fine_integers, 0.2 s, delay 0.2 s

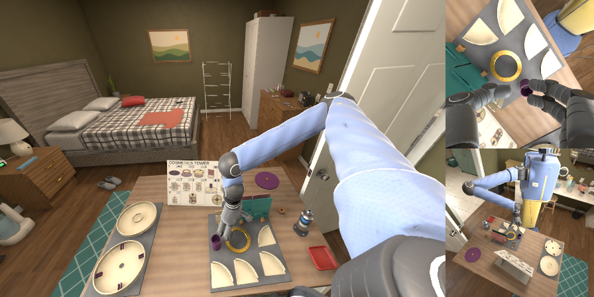R 463 -260 205, 1 0 -100, -48 88 0, 28, tips 0 -26 159, 15 25 160, -15 25 160. Head -26 34. Camera 120 -63 910, 75 -35 -56, -43 -90 -2
46279,-25973,20481,-7778,30347,33,2801,0,-2598,15872,1517,2453,16028,-1517,2453,16028,-4462,5964

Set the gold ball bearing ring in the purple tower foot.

45986,-26205,13023,-7595,29638,-203,2773,0,-2580,15867,1517,2508,16005,-1517,2508,16005,-4452,5967
